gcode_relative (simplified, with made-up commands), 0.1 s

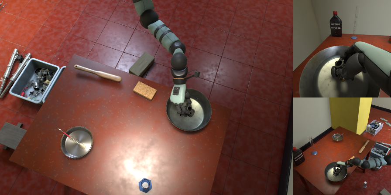R 510 537 69, 16 58 -80, 98 -15 9, 21, tips 15 26 124, 22 62 125, 5 63 126, -12 43 56, -28 40 51. Base. Camera 926 473 1087, -36 -13 -92, -35 93 1

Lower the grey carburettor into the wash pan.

G91 G1 X0.0 Y0.0 Z0.0 A0.0 B0.0 C0.0 S6.7
M100 (thumb) -1.0 -9.1 3.0
M100 (index) 0.0 3.9 2.0
M100 (middle) 0.0 4.8 3.2
M100 (little) -0.2 -1.3 1.3
